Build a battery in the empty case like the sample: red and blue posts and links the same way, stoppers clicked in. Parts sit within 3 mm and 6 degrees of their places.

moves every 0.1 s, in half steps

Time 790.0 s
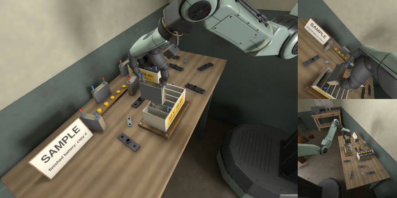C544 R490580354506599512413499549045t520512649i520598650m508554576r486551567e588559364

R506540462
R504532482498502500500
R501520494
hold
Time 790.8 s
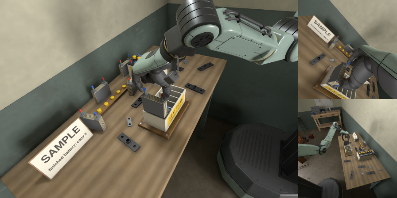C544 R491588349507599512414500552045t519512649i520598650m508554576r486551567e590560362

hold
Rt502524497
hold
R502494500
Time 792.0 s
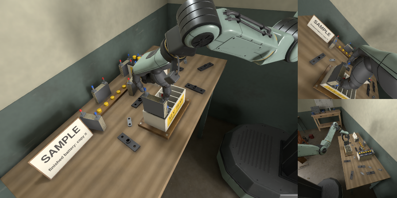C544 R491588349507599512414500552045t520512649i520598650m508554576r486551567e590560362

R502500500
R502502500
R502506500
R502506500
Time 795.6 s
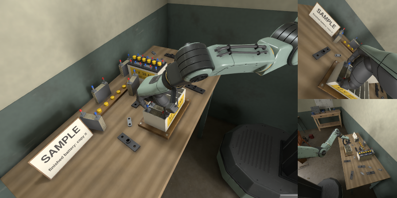C544 R491609349507599513414499552045t520512649i520598650m508554576r486551567e594564363

hold
R502502498498500500500t501516499i501483498
Rt500504500i500496500
R502500500t500499500i500501500
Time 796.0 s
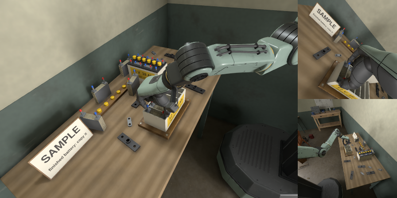C544 R491609349507599512414500552047t519511649i519600650m508554576r486551567e594564364

hold
Rt500499500
Ri501500500
Rt500497500i500503500
Rt500493500i500508500m500499505r500498504
Ri499508500m500498509r500497507
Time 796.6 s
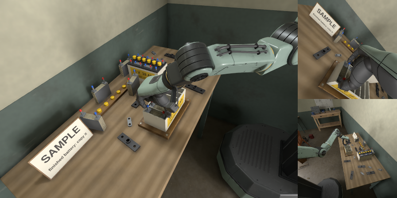C544 R492609349507599512414500552056t519505649i520606650m508553579r486550570e594564364

R500502500t500496500i500505500m500498509r500497508
Rt500499500i500501500m500500507r500499507
Rm500500505r500500505
hold
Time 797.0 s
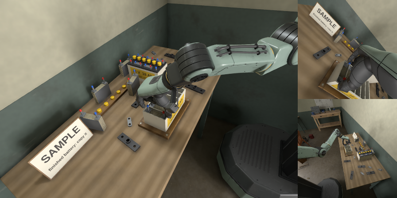C544 R492610349507599512414500552059t519503649i520609650m508552588r486548579e594564364

Rt500501500m500500502
R500490500r500500501
R500474500
R505458513498498502500
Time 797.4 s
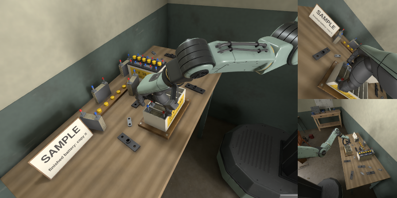C544 R492606349507599511414500551058t519503649i520609650m508552589r486548580e594564364

R512452538498494502500
R522456566498490502500
R529466592496488501500
R535476610493486503500
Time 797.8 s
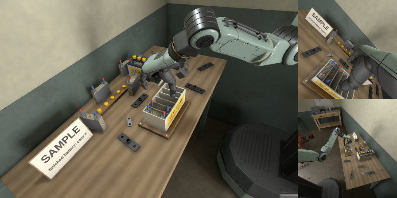C544 R497597365504600509410500544058t519503649i520609650m508552590r486548580e599570371

R538484615493484503500
R538490615496482501500
R536494616496484501500
R536500616494484501500
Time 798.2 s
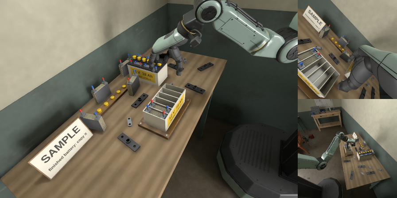C544 R505595391501600504405500532058t519503649i520609650m508552590r486548580e609578385

R536502615494484501500
R534502608496486501500
R530504597496488501500
R522504575496490501500
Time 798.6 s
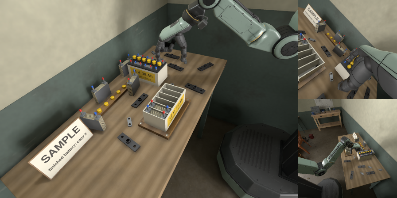C544 R512596413500600500402500522058t519503649i520609650m508552590r486548580e616580396

R515502551498494502500
R508500528500496500500
hold
R500500500
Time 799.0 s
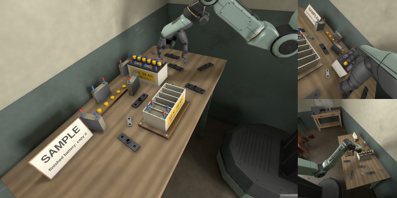C544 R513596418499600499402500519058t519503649i520609650m508552590r486548580e617581399

hold
hold
B500500501
B500500505
R500500500 B500500511
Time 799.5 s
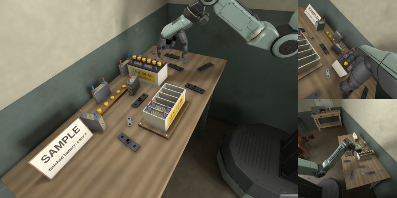C544 R513596417500600500402500519058t519503649i520609650m508552590r486548580e617581399

B500500517
B500500522
R500500498 B500500527
B500500533
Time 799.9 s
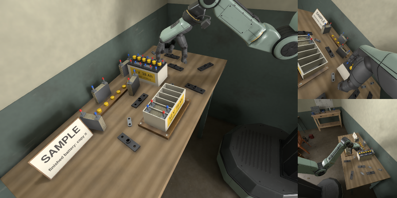C544 R511596407500600500401500512058t519503649i520609650m508552590r486548580e616581395

B500500538
B500500542
B500500546
R500500498 B500500550
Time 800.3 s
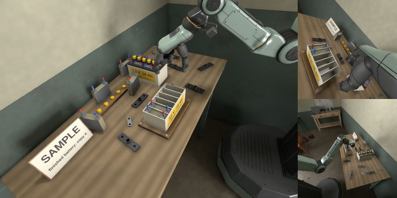C544 R509596386500600500400500500058t519503649i520609650m508552590r486548580e614581388

B500500554
B500500558
B500500561
B500500563
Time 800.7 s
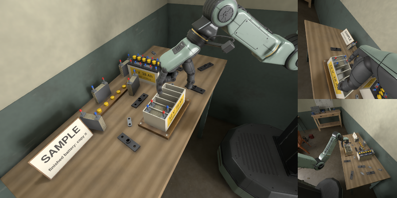C544 R510596357500600500402500482058t519503649i520609650m508552590r486548580e614581377

B500500565
B500500567
B500500569
R500500498 B500500569
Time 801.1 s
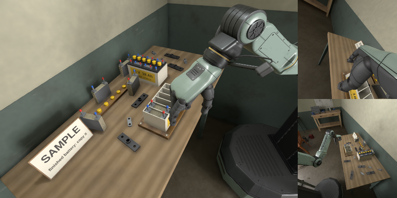C544 R518596325500600500407500462058t519503649i520609650m508552590r486548580e615581365

B500500569
B500500569
B500500569
B500500569
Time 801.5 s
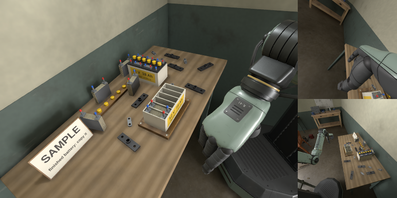C544 R533596293500600500417500444058t519503649i520609650m508552590r486548580e620581354

B500500567
B500500564
B500500562
B500500560
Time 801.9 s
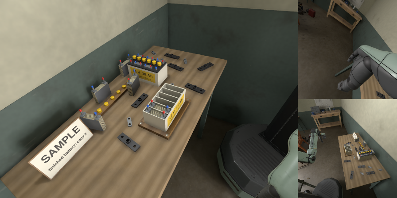C544 R553596267500600500430500428058t519503649i520609650m508552590r486548580e626581343

B500500556
B500500552
R498500502 B500500549
B500500545
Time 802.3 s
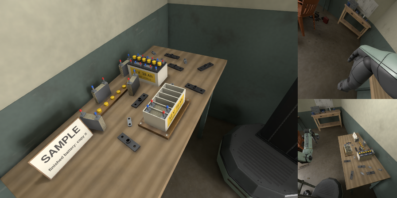C544 R573596249500600500443500418058t519503649i520609650m508552590r486548580e632581336

B500500540
B500500536
B500500531
B500500525
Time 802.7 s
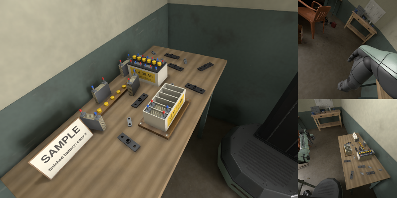C544 R588596239500600500452500412058t519503649i520609650m508552590r486548580e637581332

B500500520
R498498502 B500500514
B500500509
R498500502
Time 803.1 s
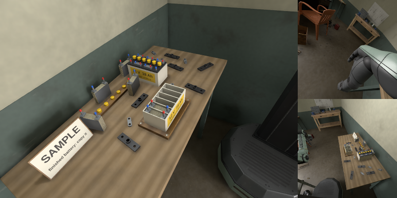C544 R595596235500600500457500410058t519503649i520609650m508552590r486548580e639581330

B506500501
B516500500
B528500500
B537500499
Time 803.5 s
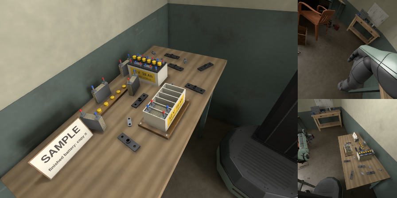C544 R591595231500600499457499410058t519503649i520609650m508552590r486548580e635581326

B546500499
B552500500
B555500500
B556500500
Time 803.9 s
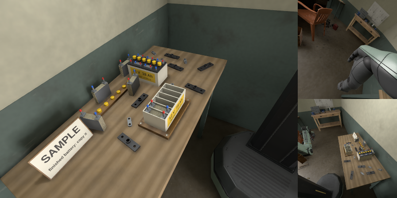C544 R574596215500600499457499410058t519503649i520609650m508552590r486548580e619581311

B556500500
B553500500
B547500500
B539500500
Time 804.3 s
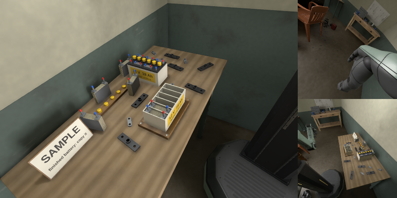C544 R557596199500600500457500410058t519503649i520609650m508552590r486548580e602581294

B529500500
B518500500
hold
B501500497
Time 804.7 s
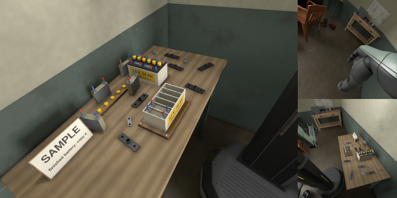C544 R551596193501600500457500410058t519503649i520609650m508552590r486548580e596581288

B499500492
B500500486
B500500480
B500500475
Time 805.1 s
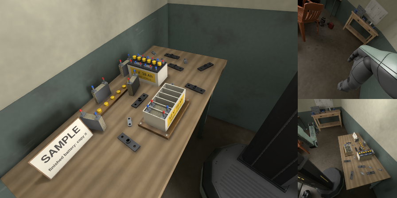C544 R546596196500600500453500412058t519503649i520609650m508552590r486548580e594581290

B500500470
R500498502 B500500465
B500500460
B500500456
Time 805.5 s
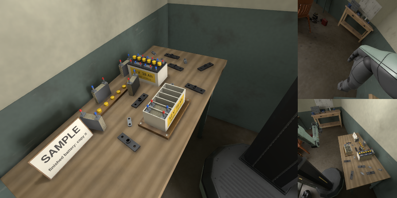C544 R532596206500600499444500417058t519503649i520609650m508552590r486548580e589581294

B500500452
B500500448
B500500444
R500500502 B500500441
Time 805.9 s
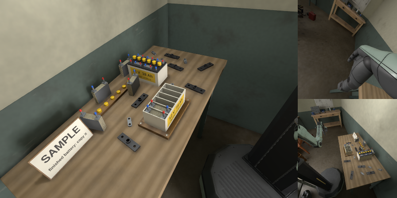C544 R512596223500600499432500427058t519503649i520609650m508552590r486548580e583581301

B500500438
B500500436
B500500434
B500500433
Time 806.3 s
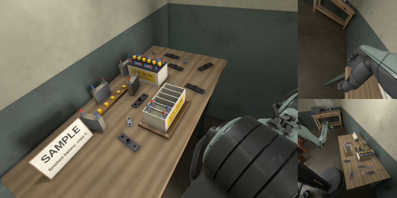C544 R492596248500600499419500441058t519503649i520609650m508552590r486548580e577581310

B500500431
B500500430
B500500430
B500500431
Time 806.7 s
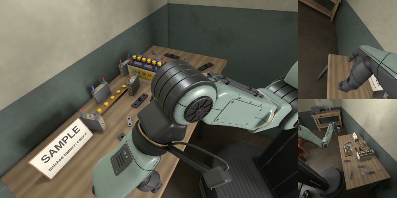C544 R476596279500600499408500460058t519503649i520609650m508552590r486548580e572581322

B500500432
B500500433
B500500435
B500500436
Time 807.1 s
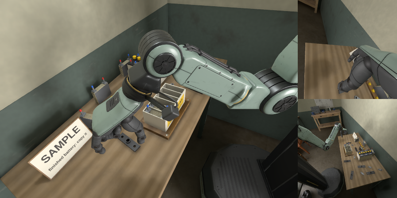C544 R468596312500600499402500480058t519503649i520609650m508552590r486548580e570581334

B500500439
B500500442
B500500445
B500500448
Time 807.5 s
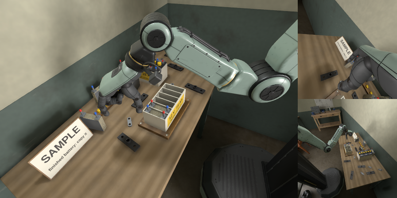C544 R466596341500600499400500497058t519503649i520609650m508552590r486548580e571581345

B500500453
B500500457
B500500462
B500500467
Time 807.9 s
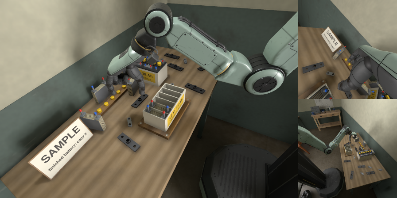C544 R468596363500600499401500511058t519503649i520609650m508552590r486548580e573581353

R500498498 B500500472
B500500476
B500500482
R498500498 B500500488
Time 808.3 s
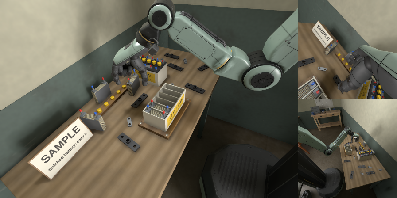C544 R470596375499600500402500518058t519503649i520609650m508552590r486548580e574581357

B500500494
hold
hold
R489492494
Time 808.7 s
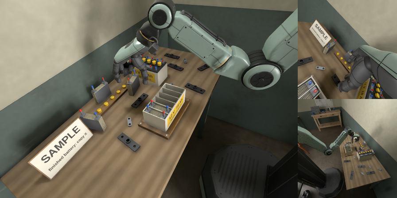C544 R470596377500600500402500519058t519503649i520609650m508552590r486548580e574581357

R475486484500502500500
R451488471500504500500
R429494458500504500500
R413502448500504500500
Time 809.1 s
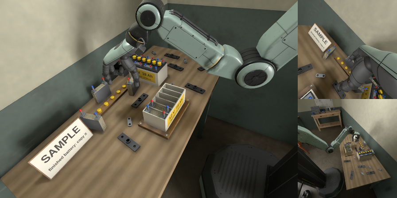C544 R460594371500600499402500522058t519503649i520609650m508552590r486548580e565577356

R404508444502506500500
R402514442502506500500
R404518442500506502500
R417524451500506502500
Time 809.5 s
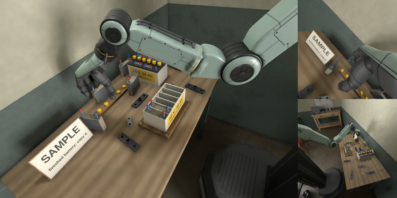C544 R439597358501600500403501526058t519503649i520609650m508552590r486548580e550568351

R433528461
R456528476502504502500
R476522487
R493512496
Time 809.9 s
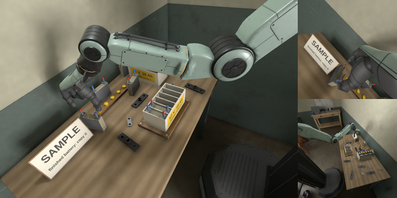C544 R428602352501600500404501529058t519503649i520609650m508552590r486548580e543561348

R500504500
hold
hold
hold
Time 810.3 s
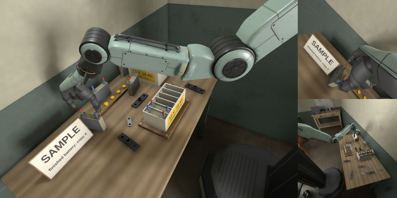C544 R428603352500600500404500529058t519503649i520609650m508552590r486548580e543562348

R500510502
R500520502
R502526500498500502500
R500526500
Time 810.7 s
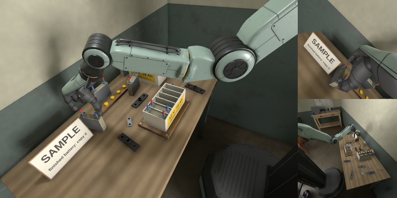C544 R428607352500600499404500529058t519503649i520609650m508552590r486548580e544562348

R500522500
R500516500
hold
R502502500
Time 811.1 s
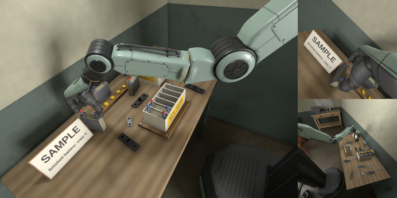C544 R428610352500600499404500529058t519503649i520609650m508552590r486548580e544563348

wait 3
Rt500503500i500497500
Rt500507500i500493500
Rt500510500i500490500
Rt500511500i500489500
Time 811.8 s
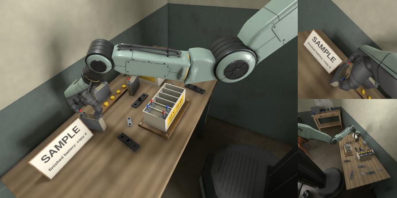C544 R428610352500600499404500529048t519510649i520602650m508552590r486548580e545563348

Rt500502500i500497500
Rt501509500i501490500m500500497r500501498
Rt501518499i502481499m500500496r500500496
R500500500t501523498i502478498
Rt501525497i502476497m500500496r500500497
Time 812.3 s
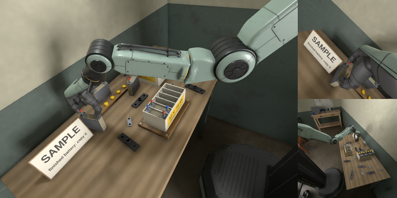C544 R428610352500600499404500529045t519512649i520599650m508552586r486548576e544563348

R500500498t502525497i502476497m500500496r500500497
Rm500500496r500500497
Rt502524497m500500496r500501497
R500500500m500500496r500501497
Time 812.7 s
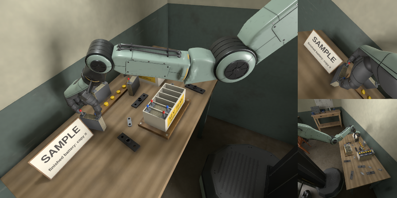C544 R428610352500600499404500528044t519513649i520599650m508552581r486549573e545563348

hold
Rm500501497r500501497
hold
hold
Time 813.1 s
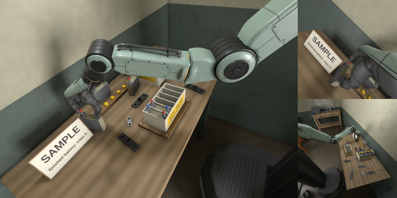C544 R428610352500600499404500528045t519513649i520599650m508553577r486550569e544563348

R500498500m500501499r500501498
R500496500
R500494500
R500490500
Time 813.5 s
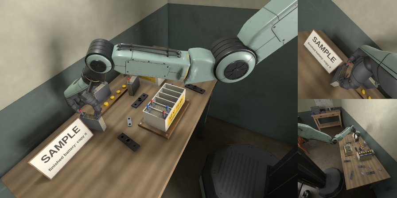C544 R429610352500600499404500528045t519513649i520599650m508554576r486551567e545563348

R500482500
R503472505
R518460512500502500500
R536446520500504500500
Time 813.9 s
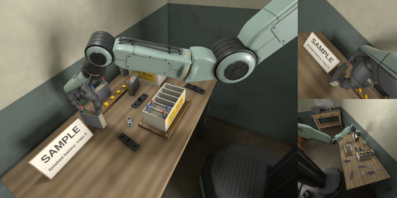C544 R431604354500600499404500530045t519513649i520599650m508554576r486551567e545564348

R559436529500506500500
R574430535500508500500
R586430535500508498500
R594432537500508498500
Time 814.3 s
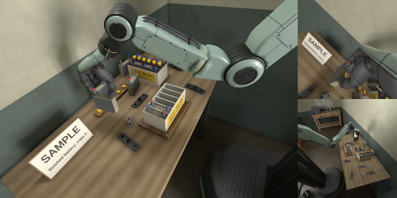C544 R445592360499600499406499534045t519513649i520599650m508554576r486551567e554570350

R601434535500510498500
R610436532500510498500
R615440525500510498500
R620448520499512496500
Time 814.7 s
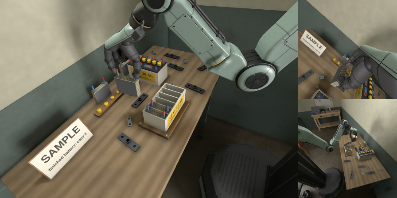C544 R472577367498600500409498542045t519513649i520599650m508554576r486551567e565577352

R622460515499512496500
R621474508501512496500
R608498503501510496500
R590522499499508496500
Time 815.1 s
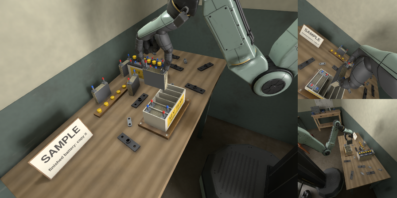C544 R496575369498600500413499550045t519513649i520599650m508554576r486551567e578583352

R564542500499506496500
R537552498500504498500
R517546498
R509534498500502498500
